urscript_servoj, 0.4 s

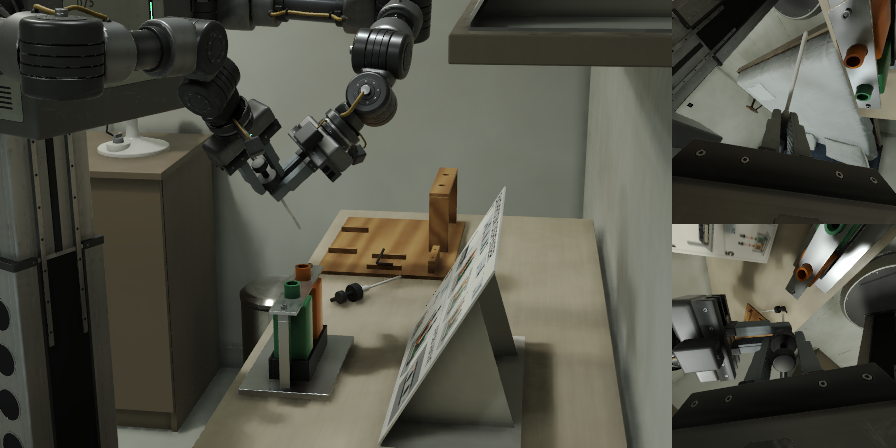R joints 90 20 -94 121 -50 -7 24, 410 41 300, -1 60 -80, -29 -77 -57, 32. L joints 87 30 -99 102 -51 36 63, 412 59 277, -49 -58 -65, 87 -40 -30, 11. Torso joints 862. Camera 1508 -1240 733, -58 76 -29, 80 60 -1
servoj([1.5626, 0.3574, -1.6346, 2.1092, -0.8726, -0.1267, 0.4130]) # right
rq_move(181) # right
servoj([1.5132, 0.5313, -1.7245, 1.7888, -0.8953, 0.6268, 1.1044]) # left
rq_move(231) # left
set_torso([0.862])

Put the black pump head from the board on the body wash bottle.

rq_move(254) # right
servoj([1.5142, 0.5341, -1.7235, 1.7926, -0.8958, 0.6270, 1.1057]) # left
rq_move(177) # left
